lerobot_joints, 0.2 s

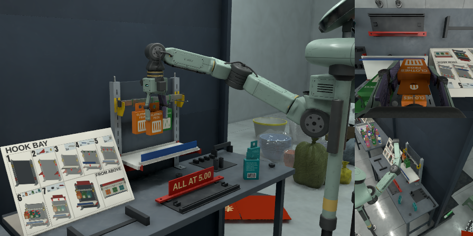R joints -7 115 -90 57 -68 103 67, 712 382 317, 0 0 -100, 1 100 0, 65. Torso joints 618. Base. Camera -335 1269 575, 71 -68 -19, -69 -72 0
{"j1.pos": -7.3, "j2.pos": 115.3, "j3.pos": -90.3, "j4.pos": 56.6, "j5.pos": -68.0, "j6.pos": 103.4, "j7.pos": 66.9, "grip.pos": 54, "t1.pos": 618.3, "forward.pos": 0.0, "left.pos": 0.0, "turn_left.pos": 0.0}

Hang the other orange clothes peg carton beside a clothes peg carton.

{"j1.pos": -7.9, "j2.pos": 115.2, "j3.pos": -90.7, "j4.pos": 55.2, "j5.pos": -68.5, "j6.pos": 103.7, "j7.pos": 65.9, "grip.pos": 51, "t1.pos": 618.3, "forward.pos": 0.0, "left.pos": 0.0, "turn_left.pos": 0.0}
